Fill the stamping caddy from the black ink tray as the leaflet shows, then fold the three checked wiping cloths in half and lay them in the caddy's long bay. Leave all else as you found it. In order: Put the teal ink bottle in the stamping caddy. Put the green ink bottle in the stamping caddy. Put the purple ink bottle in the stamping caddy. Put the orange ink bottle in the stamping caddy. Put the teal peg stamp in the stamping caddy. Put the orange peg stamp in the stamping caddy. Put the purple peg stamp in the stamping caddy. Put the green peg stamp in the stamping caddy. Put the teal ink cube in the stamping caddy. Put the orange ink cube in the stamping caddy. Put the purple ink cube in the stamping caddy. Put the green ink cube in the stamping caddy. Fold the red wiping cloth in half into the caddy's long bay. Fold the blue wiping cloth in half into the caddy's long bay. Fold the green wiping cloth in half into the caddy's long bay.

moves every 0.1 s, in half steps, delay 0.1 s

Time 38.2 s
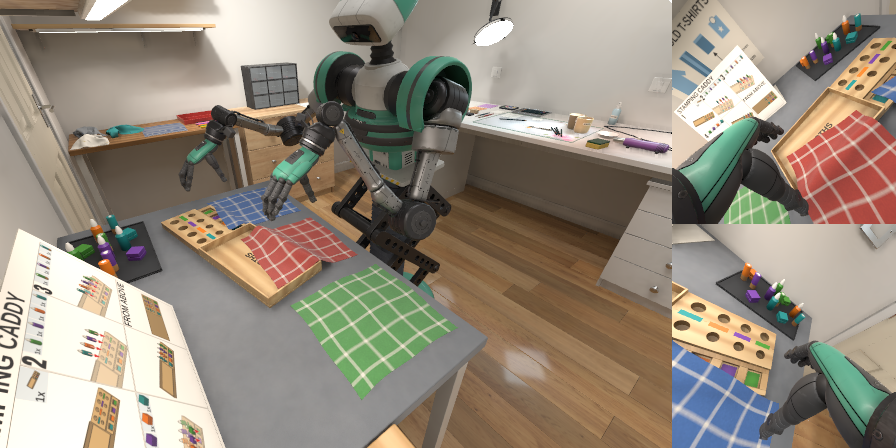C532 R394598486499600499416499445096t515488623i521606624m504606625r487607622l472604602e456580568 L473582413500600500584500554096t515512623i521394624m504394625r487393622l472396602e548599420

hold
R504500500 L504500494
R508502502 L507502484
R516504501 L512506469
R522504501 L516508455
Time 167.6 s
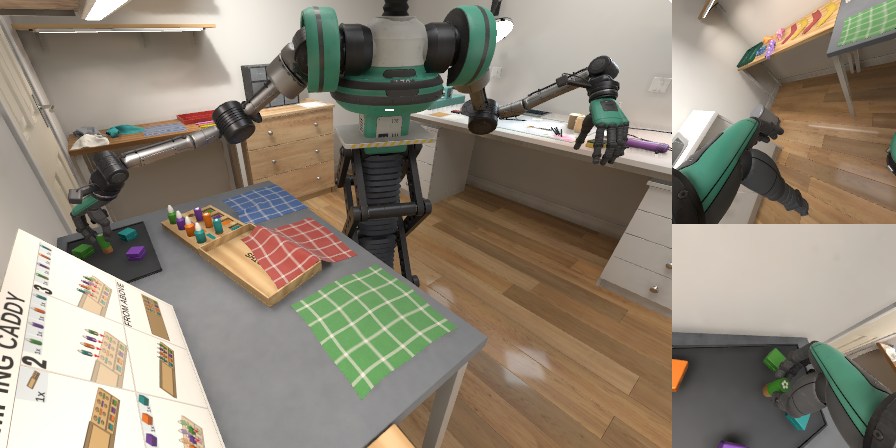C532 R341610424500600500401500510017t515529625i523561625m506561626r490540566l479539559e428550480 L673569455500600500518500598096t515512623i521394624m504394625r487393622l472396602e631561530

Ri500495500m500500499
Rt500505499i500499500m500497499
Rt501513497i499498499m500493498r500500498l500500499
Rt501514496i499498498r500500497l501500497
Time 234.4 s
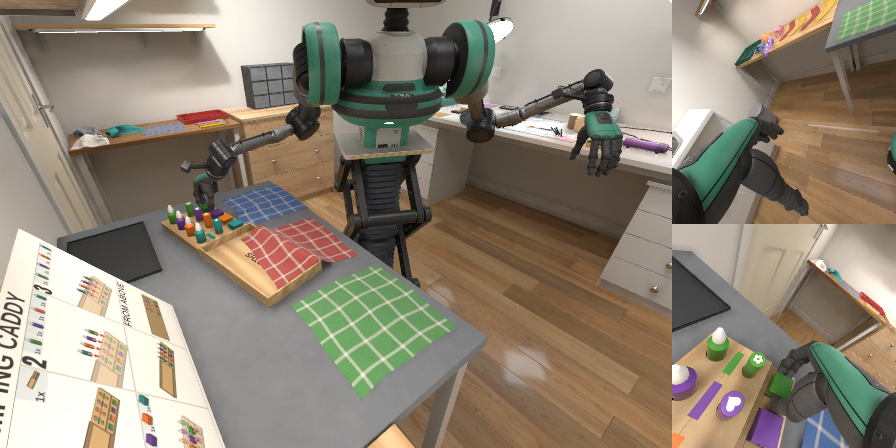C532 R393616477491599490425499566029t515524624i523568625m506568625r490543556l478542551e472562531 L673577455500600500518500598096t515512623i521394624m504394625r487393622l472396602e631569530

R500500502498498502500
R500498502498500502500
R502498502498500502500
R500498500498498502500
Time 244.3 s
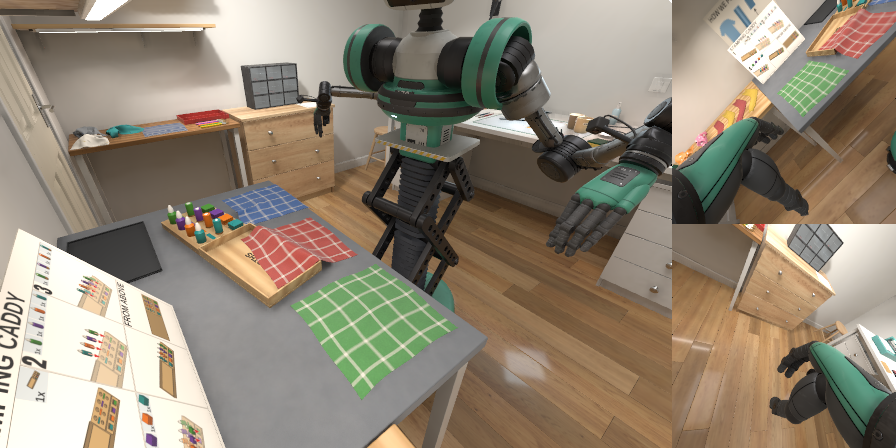C532 R482595616500600500480500598037t514520624i524573625m506573625r490540566l479540559e573548583 L609577366500600500593500537096t515512623i522394624m504394625r487405623l472400605e650569442

Li502500500r502543447l507555457
Lr502516459l505528453
Lr501502485l501504471
Lr500500498l500499493
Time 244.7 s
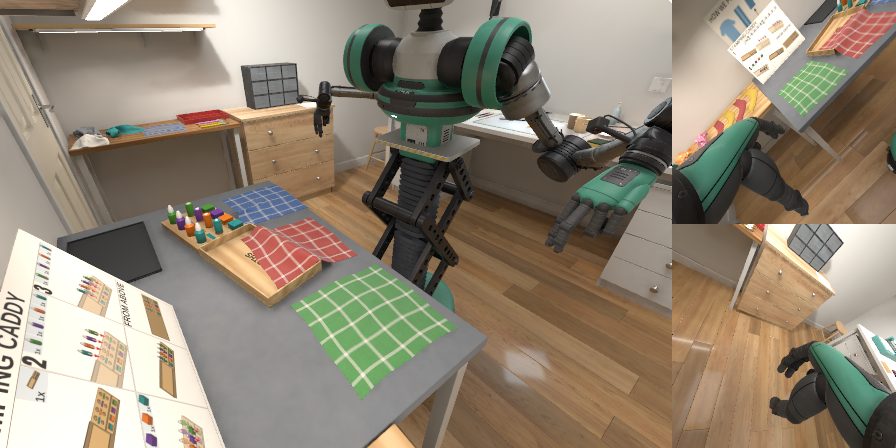C532 R482595616500600500480500598037t514520624i524573625m506573625r490540566l479540559e573548583 L609577366500600500593500537096t515512623i524395624m506394625r490460570l479462565e650569442

Rt501503500i500498500m500497500 Lt500498501i500506501m500503500r500500497l500499497
R494500494500496500500t501508500i500492500m500492500e498508496 L494502500t500492501i500511501m500508500r500499497l500500498
R487500487500492500500t500506500i500493500m500494500e492516494 L486502499t500489501i500514501m500512500
R479500479500486500500t500505499i500498499m500498499r500500499e491524490 L476504497t500488501i500512500m500512500
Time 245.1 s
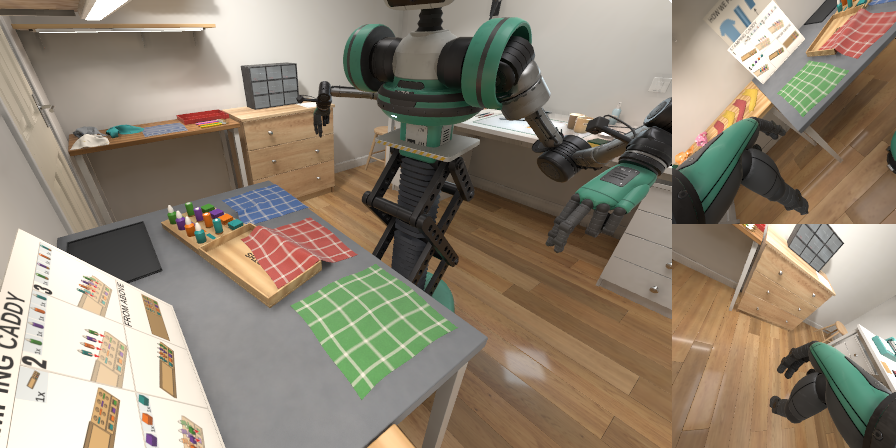C532 R482595615500600500479500598032t515523624i524571625m506570625r490540566l479540559e573549582 L609577366500600500593500537096t515510624i524401625m506397625r490460567l479461560e650569442

R470502474500480500500t499500500i500499500m500498500r499500500e488522495 L470506498t500488500i500511500m500512500
R462502464500474500500t500503500i500496500m500496500e483530491 L462508498t500488500i500511500m500512500
R453502457500468500500i500497501r500500501e478528495 L454510497t500488500i500511500m500512500
R445500451500464500500t500504500i500496500m500496500 L444512495t500488500i500511500m501512500
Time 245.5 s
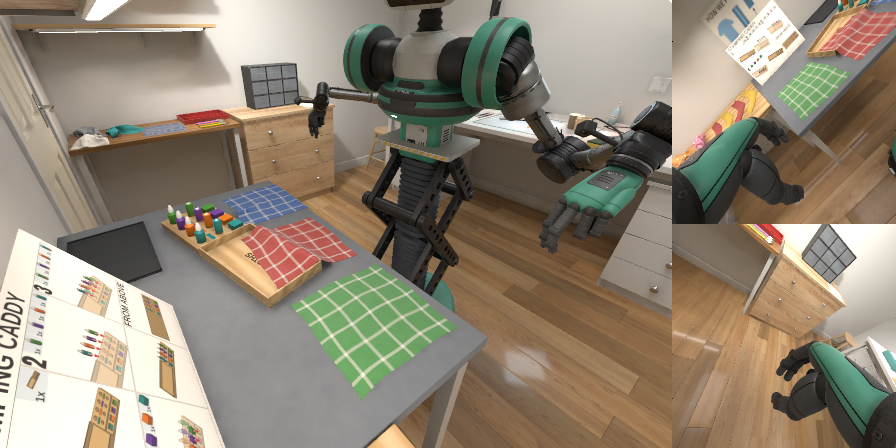C532 R476596610500600500466500594023t515527624i524566625m506565625r490540566l479540559e570554581 L603579366500600500593500537065t515494624i524416626m506412625r490460566l479461560e649570441

R441502447500462500500t500504500i500497500 L438514495t500489500i500512500m501512500
R441502445500460500500t500505499i500496499m500498499r500500499 L430516496t500490500i500513500m500512500
R441502443500460500500t500500501i500499500m500499500r500500499 L426516494498498500500t500491500i500513500m500512500
R441502443500460500500t500502500i500499500m500499500 L422516494t500490500i500506500m500511500
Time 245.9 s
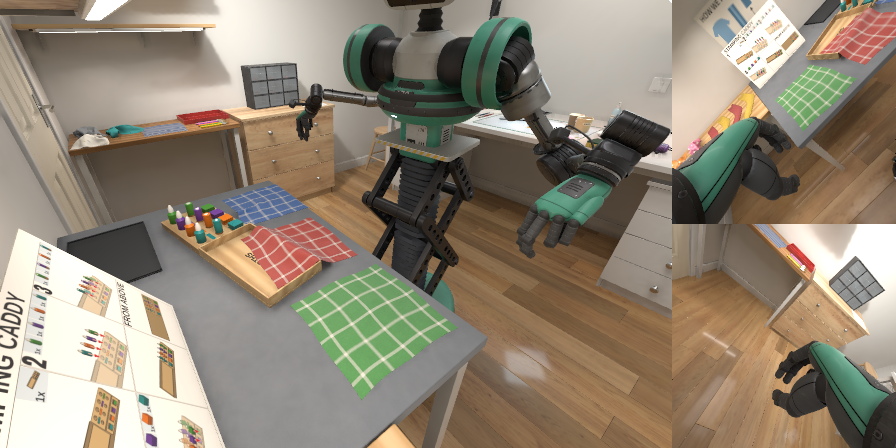C532 R463596598500600500439500579013t515533624i524561625m506561625r490540566l479540559e562556585 L588582365500600501593499537034t515480625i524433626m506429625r490460566l479461560e646570436

R441502443498460500500t501507498i499496499m500496499r500500498l500500498e462496528 L422516494t500490500i500504500m500505500
R447502441498460500500t500501500i500500501m500500501r500500501l500499500e463502520 L422518494t500499500i500502500
R452504435498460500500t500498500i500501500r500500501e466522502 L422518494t500492498i499506498m500505498r500500498l500500499
R462504422498458502500m500502501e470526494 L422518498500498502500t500498500i500501500m500502500r500500499l500500499
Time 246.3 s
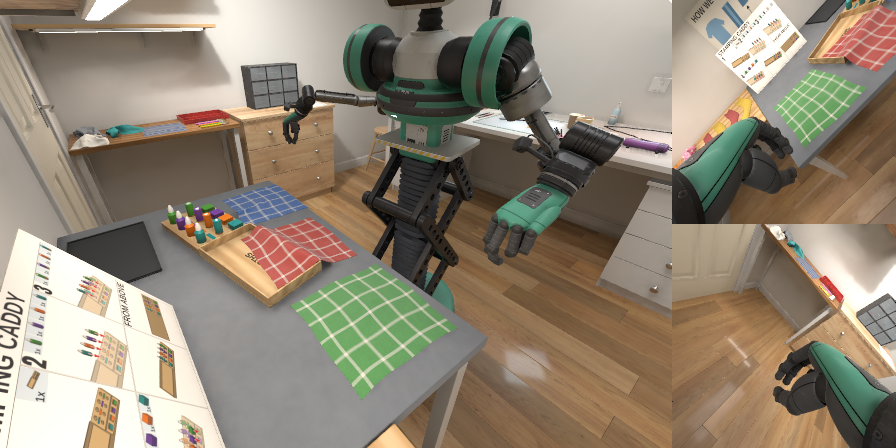C532 R451596585501600500419500559008t515536623i523560625m506560625r490540565l478539559e554558589 L572586364501600500593499538019t515472625i524439626m506437625r490460566l479461560e642571429

R471504413500458502500e472512502 L422518502t500495499i500502499m500502499
R479504407500460500500e470502510 L425518512t501488496i499504498m499504498r500500498l500500498
R485506403500460500500e467500512 L425518522t500499500i500499500m500501500r500500501l500500501
R484508401498460500500e463500512 L428518532500498502500t500502501i500497501m500499501
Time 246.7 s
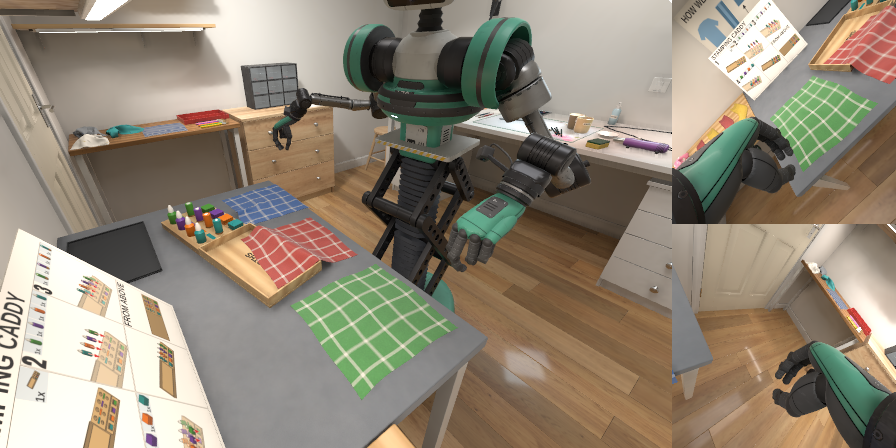C532 R445597567500600501405500533013t515532624i523561625m506561625r490540566l478539559e547560590 L556589365500600501592499539005t516462622i523443624m506441624r490460564l478461558e636573424

R484508399498460500500e455504511 L432520540502498504500
R484506399498460500500e448504509 L434518542
R486506399498460500500e442504507 L434520544502498502500
R488506398498460500500 L434516544
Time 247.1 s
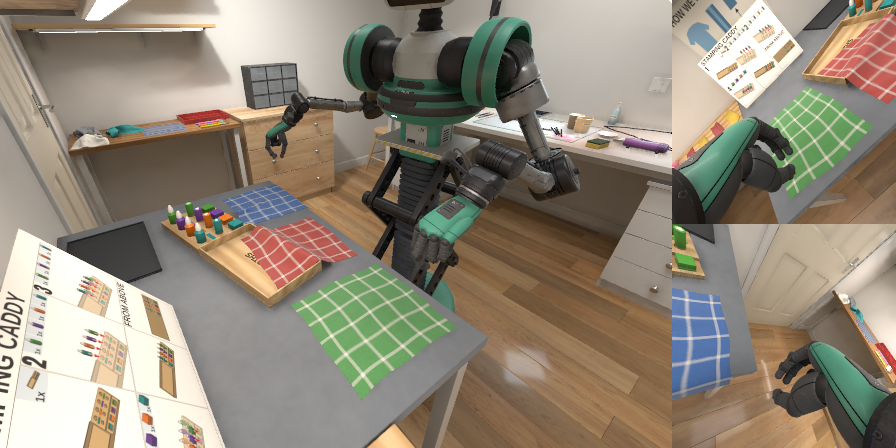C532 R442599546500600501400500504013t515532624i523561625m506561625r490540566l478539559e536560592 L542594374499600502592500540013t515467624i523439625m506439625r490460566l478461560e629576424

R492508396498460500500 L434518544502498504500
R502508394498462500500 L436518544
R514506393496464500500 L436520544
R526506392496468500500e447508489 L438518544500500502500
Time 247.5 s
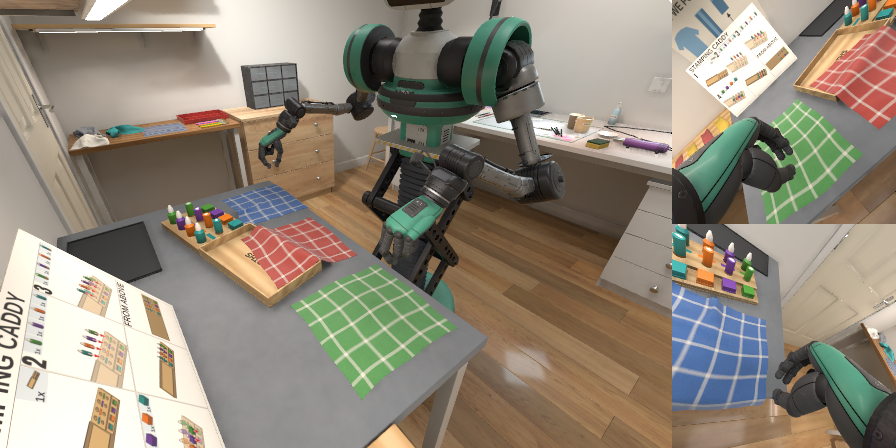C532 R441600527500600500402500479013t515532624i523561625m506561625r490540566l478539559e526561592 L530597382498600503591501541013t515467624i523439625m506439625r490460566l478461560e624578424

R534508394494470498500e449510485 L440518545502498502500
R538508394494472498500e451514477 L446518545
R540508394494474498500e450520469 L454518545
R540508394496474500500 L460516544500500502500
